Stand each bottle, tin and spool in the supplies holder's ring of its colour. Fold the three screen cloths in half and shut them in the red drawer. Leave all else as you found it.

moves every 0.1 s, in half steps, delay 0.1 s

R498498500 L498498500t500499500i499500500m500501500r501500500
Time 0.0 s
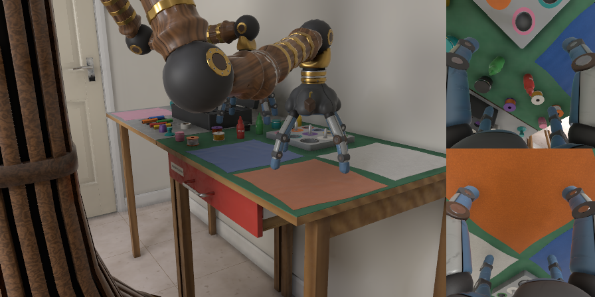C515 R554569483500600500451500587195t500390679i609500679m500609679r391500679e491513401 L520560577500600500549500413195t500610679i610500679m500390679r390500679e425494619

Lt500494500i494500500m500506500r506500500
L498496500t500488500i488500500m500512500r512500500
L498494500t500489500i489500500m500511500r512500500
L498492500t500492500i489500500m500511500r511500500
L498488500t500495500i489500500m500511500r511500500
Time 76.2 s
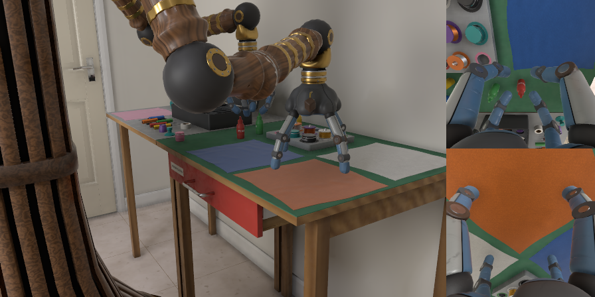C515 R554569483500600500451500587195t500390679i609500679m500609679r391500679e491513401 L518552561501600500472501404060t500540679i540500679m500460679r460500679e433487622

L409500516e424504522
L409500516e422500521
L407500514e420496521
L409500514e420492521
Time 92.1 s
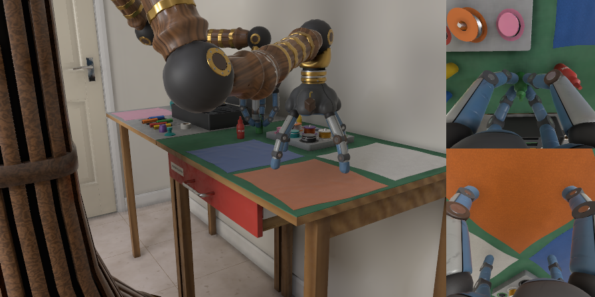C515 R554569483500600500451500587195t500390679i609500679m500609679r391500679e491513401 L531568589499600500472500404021t500520678i520500678m500480678r479500679e433486623

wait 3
L498492500
L498482500
L498468500e506486509
L500454498e507482514
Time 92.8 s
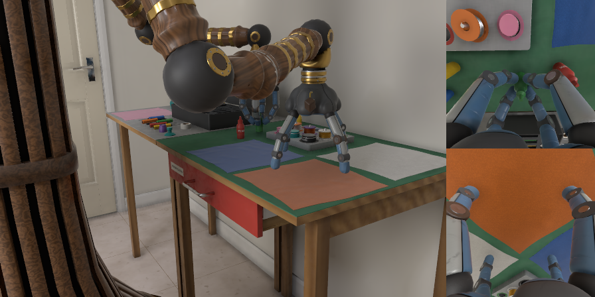C515 R554569483500600500451500587195t500390679i609500679m500609679r391500679e491513401 L531565589499600500472500404021t500520678i520500678m500480678r479500679e433485624

L505442497e514478513
L514438493e525476509
L533450478e546478495
L556468466e567480481
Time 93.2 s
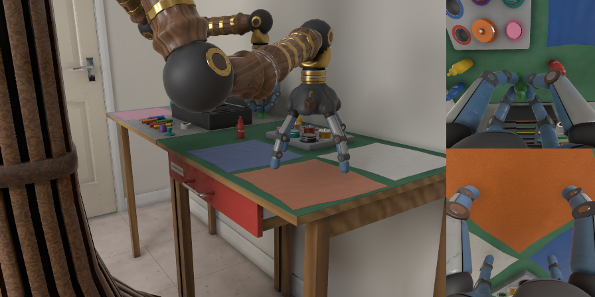C515 R554569483500600500451500587195t500390679i609500679m500609679r391500679e491513401 L533553587500600500472500404021t500520678i520500678m500480678r479500679e435481626

L567486458e578482469
L570496457e577484464
L570498457500498498500e573484460
L569498459e572482457
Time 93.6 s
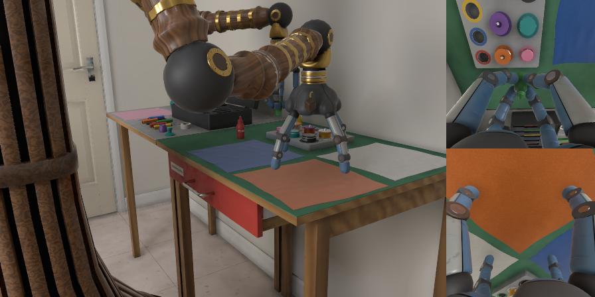C515 R554570483500600500451500587195t500390679i609500679m500609679r391500679e491513401 L548551578499600500473500404021t500520678i520500678m500480678r479500679e451477620

L569498459e570480455
L569498459e569480451
L569498459t500491495i487501494m502513493r513498493e568478446
L569498459e567476442
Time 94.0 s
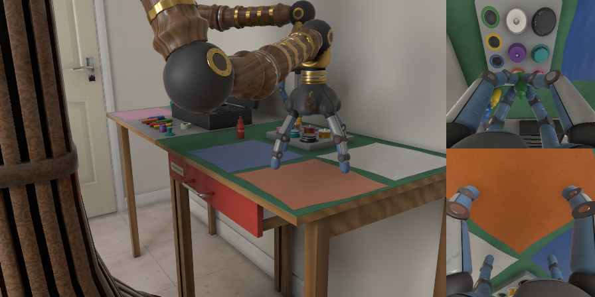C515 R554569483500600500451500587195t500390679i609500679m500609679r391500679e491513401 L562551570499600500473500404021t500520678i520500678m500480678r479500679e467472610

L569498459e566476436
L571498459e565472429
L569498459501500496500e564470425
L567500460e561468418
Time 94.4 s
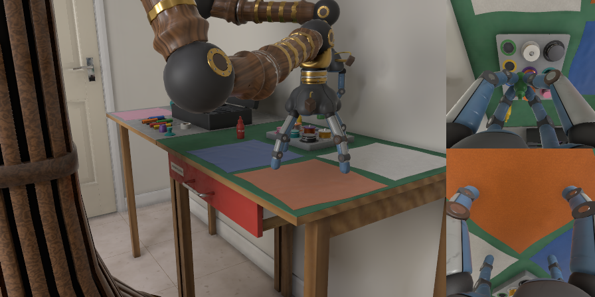C515 R554569483500600500451500587195t500390679i609500679m500609679r391500679e491513401 L580551558499600500473499404020t500520678i520501679m502480678r480499678e481467595

L558512467i486499492m498514493r512501493
L546526475
L525538487
L506542499
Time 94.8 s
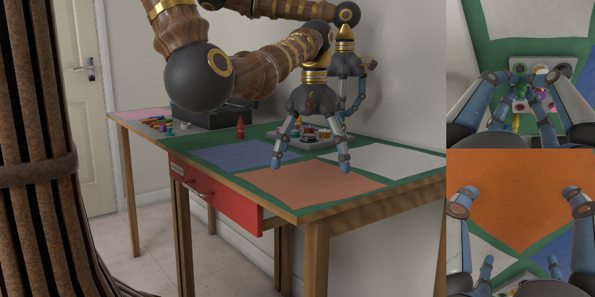C515 R554569483500600500451500587195t500390679i609500679m500609679r391500679e491513401 L592555550499600500473499404020t500519678i519501678m501480678r480499678e493461576

L497534505
L495520503
hold
L496500501
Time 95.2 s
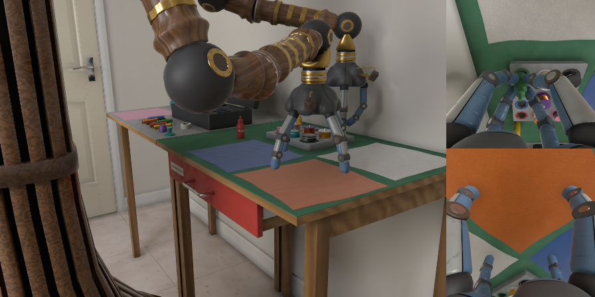C515 R554569483500600500451500587195t500390679i609500679m500609679r391500679e491513401 L593561551500600500473500404020t500519678i519501678m501480678r479499678e494462570

hold
hold
hold
Li487499493m498514493r513502494
hold
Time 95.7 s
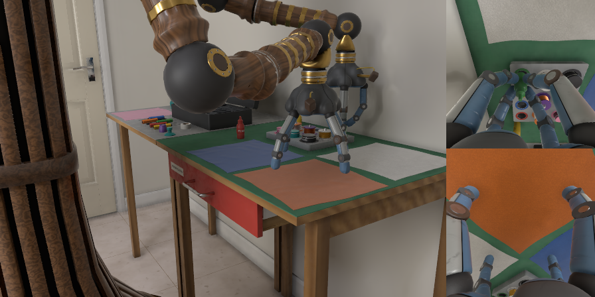C515 R554569483500600500451500587195t500390679i609500679m500609679r391500679e491513401 L593562551500600500473500404020t500519678i519501678m501480678r479499678e493463570

L494496501t500493496i490498494m498511494r511502495
Lt500494497i492499496m499509496r509501496
Lr509501495
hold
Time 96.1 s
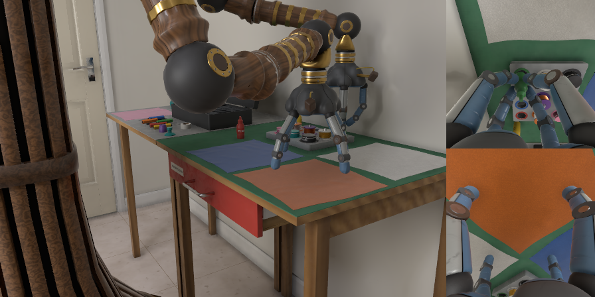C515 R554569483500600500451500587195t500390679i609500679m500609679r391500679e491513401 L593562551500600500473500404021t500520678i519500678m500480678r479500679e493463571

Lm500509495
hold
L496498501
L494500501
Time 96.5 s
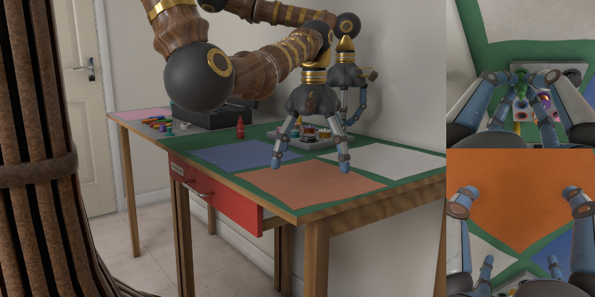C515 R554569483500600500451500587195t500390679i609500679m500609679r391500679e491513401 L593562551500600500473500404021t500520678i519500678m500480678r479500678e493463571

L492500500
L492502500
L494504501
L494504501
